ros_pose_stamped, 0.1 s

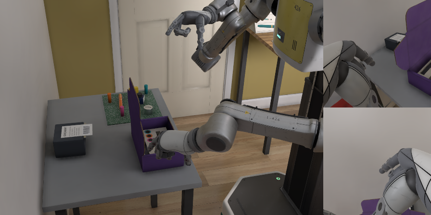R 524 22 422, 42 73 -54, 89 -24 38, 74, tips 9 -10 133, 17 112 134, 6 47 80, -11 43 71. L 652 327 184, 3 -42 -91, -89 40 -21, 74, tips 9 10 133, 16 -112 134, 7 -47 80, -11 -43 72. Base. Camera 870 1214 898, -18 -84 -52, -98 22 0
right_pose: {position: {x: 0.5243, y: 0.0221, z: 0.4217}, orientation: {x: -0.640, y: -0.600, z: -0.461, w: 0.139}}
right_gripper: {position: 0.0736}
right_thumb: {thumb_x: 0.0087, thumb_y: -0.0101, thumb_z: 0.1330}
right_index: {index_x: 0.0166, index_y: 0.1121, index_z: 0.1339}
right_middle: {middle_x: 0.0064, middle_y: 0.0472, middle_z: 0.0802}
right_ring: {ring_x: -0.0109, ring_y: 0.0433, ring_z: 0.0715}
left_pose: {position: {x: 0.6519, y: 0.3267, z: 0.1843}, orientation: {x: 0.516, y: -0.829, z: 0.190, w: 0.103}}
left_gripper: {position: 0.0736}
left_thumb: {thumb_x: 0.0087, thumb_y: 0.0102, thumb_z: 0.1330}
left_index: {index_x: 0.0165, index_y: -0.1123, index_z: 0.1340}
left_middle: {middle_x: 0.0071, middle_y: -0.0469, middle_z: 0.0799}
left_ring: {ring_x: -0.0106, ring_y: -0.0432, ring_z: 0.0716}
base: {forward: 0.0000, left: 0.0000, turn_left: 0.000}

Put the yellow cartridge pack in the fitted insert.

right_pose: {position: {x: 0.5293, y: 0.0181, z: 0.4242}, orientation: {x: -0.644, y: -0.595, z: -0.463, w: 0.133}}
right_gripper: {position: 0.0722}
right_thumb: {thumb_x: 0.0093, thumb_y: -0.0085, thumb_z: 0.1336}
right_index: {index_x: 0.0166, index_y: 0.1087, index_z: 0.1349}
right_middle: {middle_x: 0.0071, middle_y: 0.0472, middle_z: 0.0801}
right_ring: {ring_x: -0.0109, ring_y: 0.0430, ring_z: 0.0718}
left_gripper: {position: 0.0732}
left_thumb: {thumb_x: 0.0088, thumb_y: 0.0099, thumb_z: 0.1331}
left_index: {index_x: 0.0164, index_y: -0.1125, index_z: 0.1348}
left_middle: {middle_x: 0.0071, middle_y: -0.0469, middle_z: 0.0798}
left_ring: {ring_x: -0.0104, ring_y: -0.0424, ring_z: 0.0723}
base: {forward: -0.0001, left: 0.0001, turn_left: 0.000}
